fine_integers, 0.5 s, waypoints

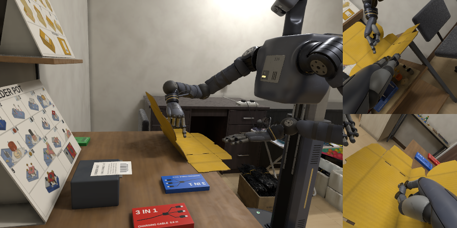R 496 -89 829, -1 4 -100, -5 100 4, 0, tips 33 80 95, 28 106 124, 5 40 64, -10 37 63, -22 37 57. L 210 14 758, 31 -15 -94, -84 41 -34, 30, tips 56 -104 74, 27 -144 97, 4 -153 102, -17 -145 97, -39 -121 88. Base. Camera 758 859 1133, -23 -95 -22, -97 22 5
49590,-8934,82875,816,-31335,-679,0,3334,7963,9477,2834,10586,12415,526,4034,6427,-985,3667,6269,-2190,3689,5726,21021,1393,75800,-15470,24803,-4333,2977,5559,-10385,7433,2653,-14399,9650,413,-15325,10229,-1740,-14513,9718,-3934,-12063,8820,0,0,0

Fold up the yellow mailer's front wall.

48655,-9807,78793,820,-31333,-678,52,3304,7819,9422,2921,11027,12142,516,4032,6448,-983,3751,5880,-2192,3726,5530,23442,822,70350,-15379,24614,-4731,2991,5561,-10389,7425,2649,-14341,9721,449,-15332,10250,-1756,-14471,9727,-3992,-12297,8504,20,0,-2
